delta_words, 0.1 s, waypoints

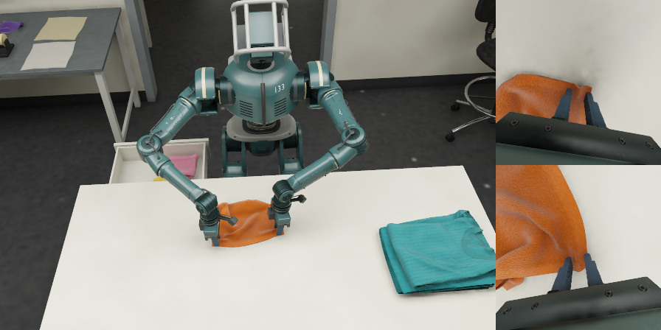R -172 1465 1063, 8 100 0, -4 0 -100, 23. L 55 1465 1107, -8 100 -2, 20 0 -98, 24. Base. Camera 2281, -3 71 70, 100 4 0

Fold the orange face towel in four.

R down 4 away 5 tipaway 0 close 7 L left 1 down 4 away 5 tipaway 1 close 7 B500500500
